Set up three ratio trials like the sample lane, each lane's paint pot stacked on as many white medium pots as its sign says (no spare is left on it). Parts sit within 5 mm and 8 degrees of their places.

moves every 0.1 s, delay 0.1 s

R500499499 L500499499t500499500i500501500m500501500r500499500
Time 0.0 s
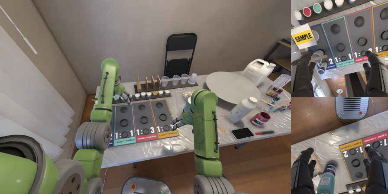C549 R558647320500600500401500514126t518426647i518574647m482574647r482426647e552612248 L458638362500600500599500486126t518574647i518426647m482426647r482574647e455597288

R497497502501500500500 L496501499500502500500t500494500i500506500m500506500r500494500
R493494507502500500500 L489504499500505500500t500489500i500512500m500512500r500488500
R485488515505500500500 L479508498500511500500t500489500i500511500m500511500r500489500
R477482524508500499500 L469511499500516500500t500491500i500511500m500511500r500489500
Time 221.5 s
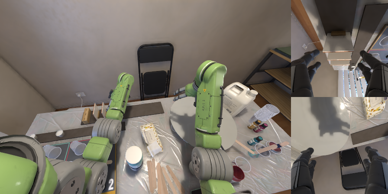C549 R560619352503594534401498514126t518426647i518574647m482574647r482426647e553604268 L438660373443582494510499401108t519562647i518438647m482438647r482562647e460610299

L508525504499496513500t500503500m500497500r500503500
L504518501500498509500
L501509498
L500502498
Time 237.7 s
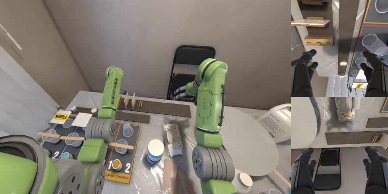C549 R560617352503594534401498514126t518426647i518574647m482574647r482426647e553603268 L439654376471596504487500401118t518567647i518433647m482433647r482567647e454608298

B525453501
B521462500
B515472500
B509484500
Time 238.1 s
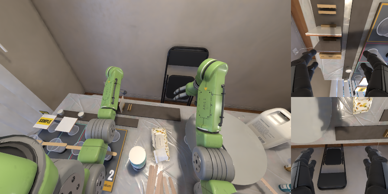C549 R560618352503594534401498514126t518426647i518574647m482574647r482426647e553603268 L438654376470595504487500401118t518567647i518433647m482433647r482567647e454608298

hold
hold
hold
hold
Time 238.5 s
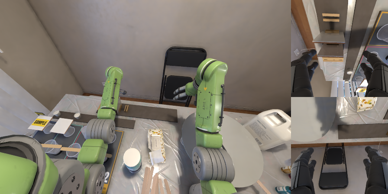C549 R560617352503594534401498514126t518426647i518574647m482574647r482426647e553603268 L439654376471596504487500401118t518567647i518433647m482433647r482567647e454608298

hold
hold
hold
hold
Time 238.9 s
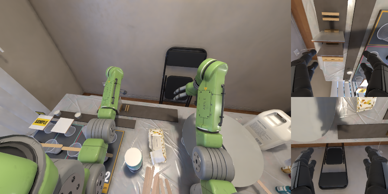C549 R560618352503594534401498514126t518426647i518574647m482574647r482426647e553603268 L439654376471596504487500401118t518567647i518433647m482433647r482567647e454608298

hold
hold
L504499501500500502500
L510500503501500506500
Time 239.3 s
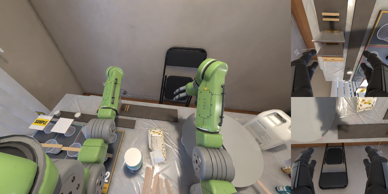C549 R560617352503594534401498514126t518426647i518574647m482574647r482426647e554603268 L439654376471596504487500401118t518567647i518433647m482433647r482567647e455608298

L518500506502500510500
L523501507502500514500
L526503508502500517500
L525507508503500518500
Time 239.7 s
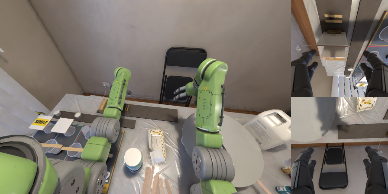C549 R560617352503594534401498514126t518426647i518574647m482574647r482426647e553603268 L446654379456590505487500401118t518567647i518433647m482433647r482567647e463608301

L521514507503501518500
L516520505503501517500
L511525502503501517500
L507525501503501516500
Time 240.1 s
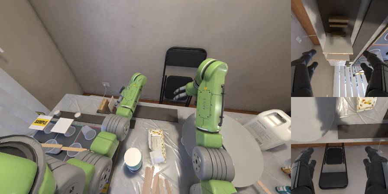C549 R560617352503594534401498514126t518426647i518574647m482574647r482426647e553603268 L453661383435576508487500401118t518567647i518433647m482433647r482567647e471610304

L504520500502501512500
L501513499502500507500
L500506498501500503500
hold
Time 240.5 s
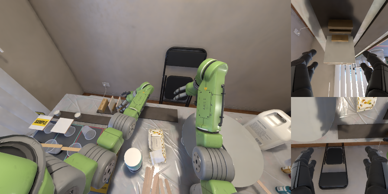C549 R560617352503594534401498514126t518426647i518574647m482574647r482426647e553603268 L454668383424564510487500401118t518567647i518433647m482433647r482567647e475612305

hold
hold
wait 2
L499500499
hold
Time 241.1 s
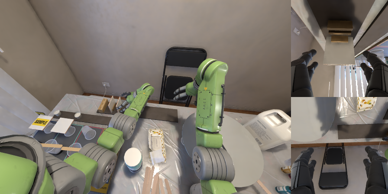C549 R560617352503594534401498514126t518426647i518574647m482574647r482426647e553603268 L454668383424564510486500401118t518567647i518433647m482433647r482567647e475612305

L499499499
hold
L499499499
hold
L496502499
L491506500
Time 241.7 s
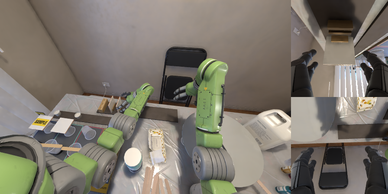C549 R560617352503594534401498514126t518426647i518574647m482574647r482426647e553603268 L454668383424564510486500401118t518567647i518433647m482433647r482567647e474612306

L485511500
L480515501
L479516502
L484512501
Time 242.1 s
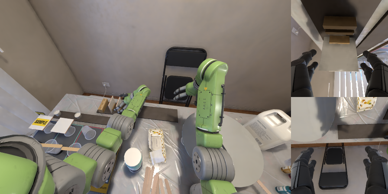C549 R560617352503594534401498514126t518426647i518574647m482574647r482426647e553603268 L447674384424564510487500401118t518567647i518433647m482433647r482567647e471614306

L492506500
L497502499
hold
hold
hold
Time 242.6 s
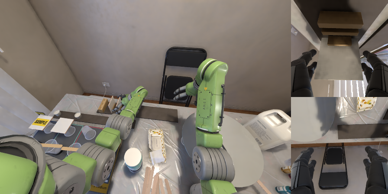C549 R560617352503594534401498514126t518426647i518574647m482574647r482426647e553603268 L444676384424564510486500401118t518567647i518433647m482433647r482567647e470614306

hold
Lt500495500i500505500m500505500r500495500
Lt500489500i500511500m500511500r500489500
Lt500489500i500511500m500511500r500489500
Lt500492500i500511500m500511500r500489500
Lt500495500i500505500m500511500r500489500
